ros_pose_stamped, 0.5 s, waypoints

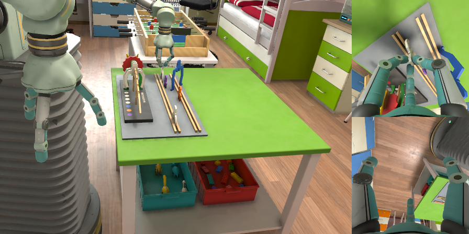R 335 -455 318, 0 0 -100, 0 100 0, 142, tips 0 -82 147, 71 41 147, -71 41 147. L 486 492 99, -1 0 -100, 98 20 -1, 11, tips 0 14 146, 11 -6 147, -12 -7 146. Base. Camera 538 -944 650, 2 86 -51, 100 2 9
right_pose: {position: {x: 0.3351, y: -0.4547, z: 0.3179}, orientation: {x: 0.000, y: -1.000, z: -0.001, w: 0.001}}
right_gripper: {position: 0.1421}
right_thumb: {thumb_x: 0.0000, thumb_y: -0.0818, thumb_z: 0.1467}
right_index: {index_x: 0.0707, index_y: 0.0408, index_z: 0.1467}
right_middle: {middle_x: -0.0707, middle_y: 0.0408, middle_z: 0.1467}
left_pose: {position: {x: 0.4864, y: 0.4919, z: 0.0993}, orientation: {x: -0.631, y: -0.776, z: 0.002, w: 0.003}}
left_gripper: {position: 0.0114}
left_thumb: {thumb_x: 0.0000, thumb_y: 0.0143, thumb_z: 0.1463}
left_index: {index_x: 0.0110, index_y: -0.0062, index_z: 0.1470}
left_middle: {middle_x: -0.0121, middle_y: -0.0072, middle_z: 0.1464}
base: {forward: 0.0000, left: 0.0000, turn_left: 0.000}

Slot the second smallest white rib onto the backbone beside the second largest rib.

right_pose: {position: {x: 0.3350, y: -0.4550, z: 0.3179}, orientation: {x: 0.000, y: -1.000, z: -0.001, w: 0.001}}
left_pose: {position: {x: 0.4825, y: 0.4833, z: 0.1399}, orientation: {x: -0.633, y: -0.774, z: 0.000, w: 0.002}}
left_gripper: {position: 0.0083}
left_thumb: {thumb_x: 0.0000, thumb_y: -0.0102, thumb_z: 0.1312}
left_index: {index_x: -0.0193, index_y: 0.0113, index_z: 0.1231}
left_middle: {middle_x: 0.0170, middle_y: 0.0097, middle_z: 0.1241}
base: {forward: -0.0001, left: 0.0002, turn_left: 0.000}
